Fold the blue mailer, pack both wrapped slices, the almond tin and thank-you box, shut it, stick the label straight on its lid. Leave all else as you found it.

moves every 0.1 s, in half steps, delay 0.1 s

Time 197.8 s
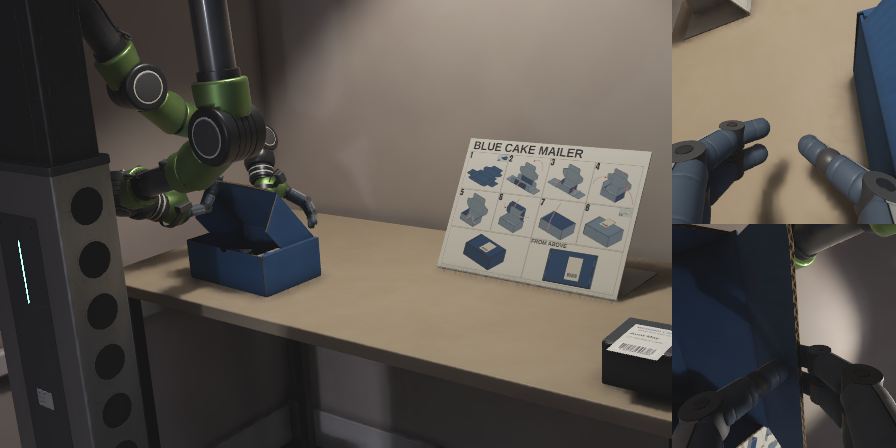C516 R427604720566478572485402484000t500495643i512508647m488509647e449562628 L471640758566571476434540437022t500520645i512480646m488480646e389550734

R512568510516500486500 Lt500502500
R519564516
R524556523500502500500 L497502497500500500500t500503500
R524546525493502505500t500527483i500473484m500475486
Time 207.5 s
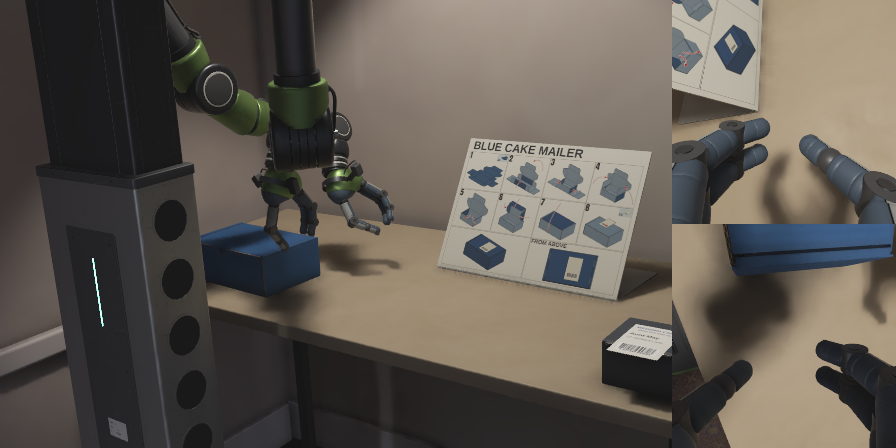C516 R472626687516597518567476571049t500466646i512533647m488533647e483562604 L516633725564572474432539438024t500521646i512480646m488480646e432550698

B499468500
B499480500
hold
hold
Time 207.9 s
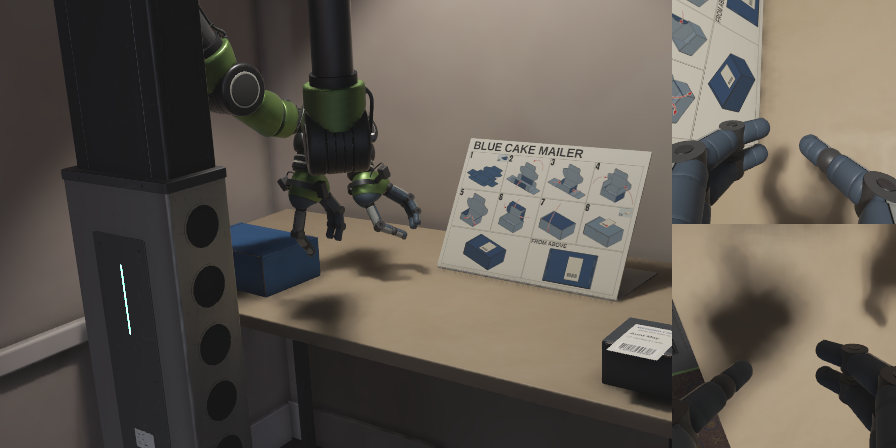C516 R484626677516597518567476571049t500466646i512533647m488533647e494562595 L528633715564572475432539438024t500521646i512480646m488480646e443550689

hold
hold
hold
hold
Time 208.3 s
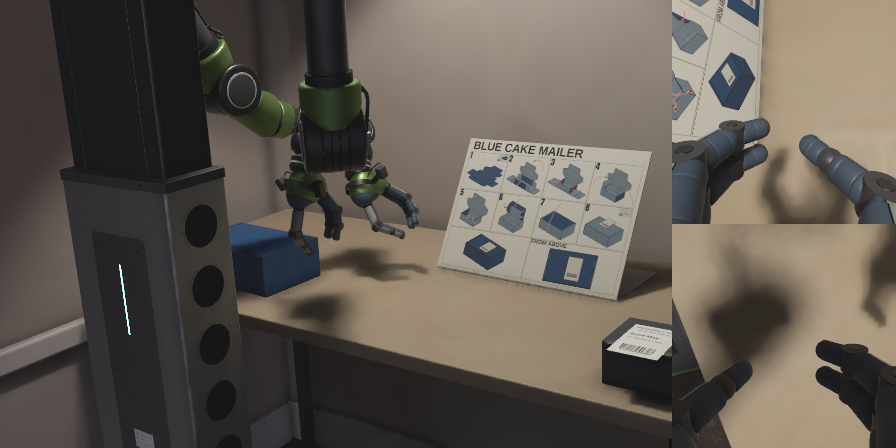C516 R482626679517597517566476571049t500466646i512533647m488533647e494562595 L527633716565572474432539438024t500521646i512480646m488480646e443550689

hold
hold
hold
hold
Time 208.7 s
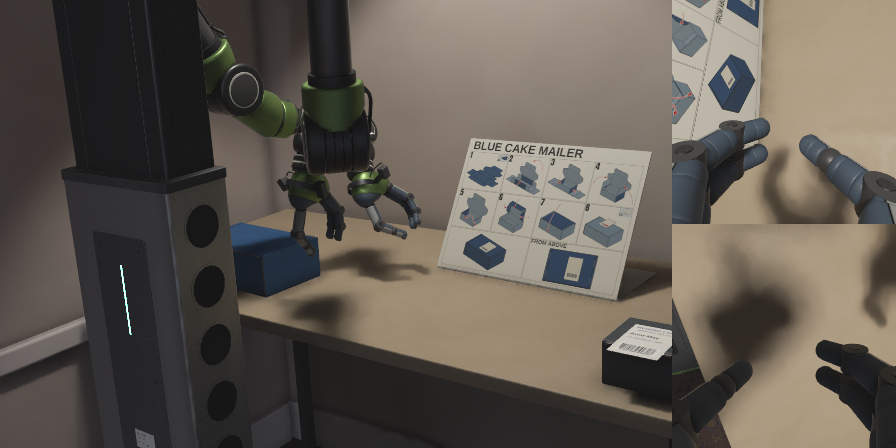C516 R483626678516597518567476571049t500466646i512533647m488533647e494562595 L528633715564572474432539438024t500521646i512480646m488480646e444550689

R513504476503500501500t500505500i500494500m500494500
R531508452507498502500
R558514425510496505500t500505500i500494500m500494500
R580516411512494504500t500504499i500497499m500496499
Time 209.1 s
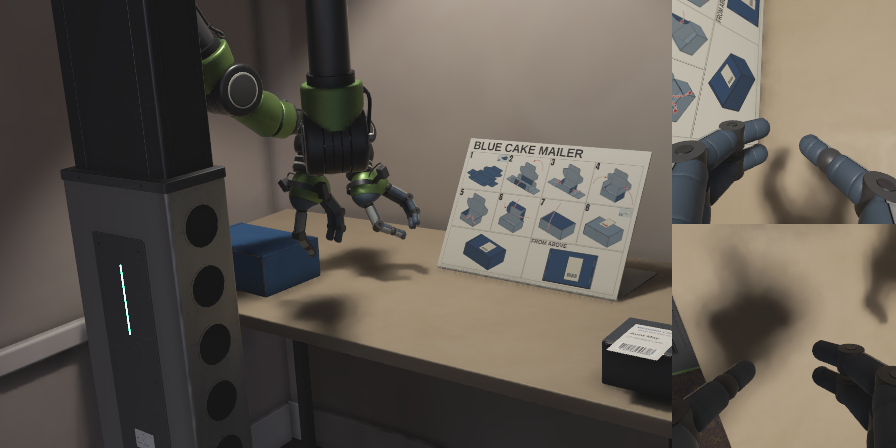C516 R485627676516597519566476571042t500469646i512529647m488529647e494562591 L527633716565572474432539438024t500521646i512480646m488480646e443550689

R604520406513494506500t500513496i500490497m500489497
R624524407513492506500t500504499i500496499m500496499
R636530411512492508500t500509498i500492498m500493498
R642534416512490508500t500495502i500503501m500505501
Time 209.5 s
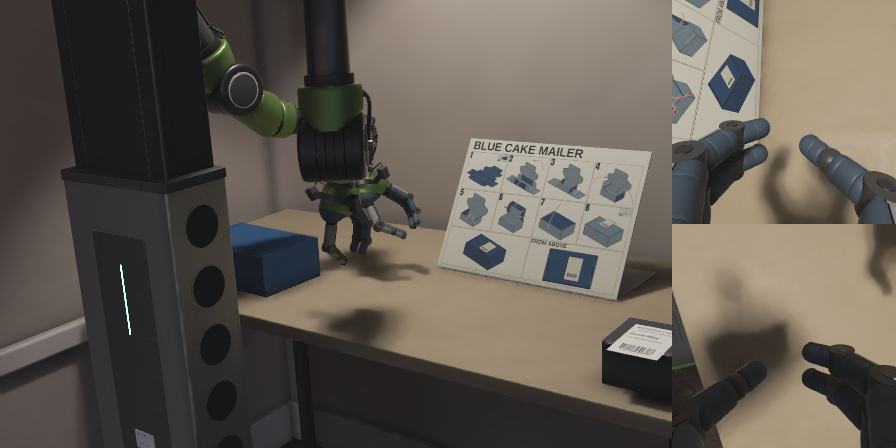C516 R499630662511596526565473571025t500479643i512522645m488520645e493561575 L527633715565572474432539438024t500521646i512480646m488480646e443550689

R643534415512492510500m500505501
R644534411514492510500
R639532402516494509500i500502501
R633528393519496506500
